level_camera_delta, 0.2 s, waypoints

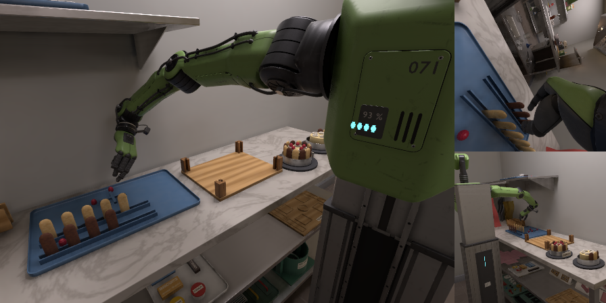R -360 350 651, -46 82 -34, 59 0 -80, 13, tips 15 27 124, 15 66 125, 7 44 75, -10 40 66. Base. Camera 1323, -1 39 92, 100 3 0

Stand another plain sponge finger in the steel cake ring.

R500513500500500500499t500500500i500500500m500500500r500500500 B500500500
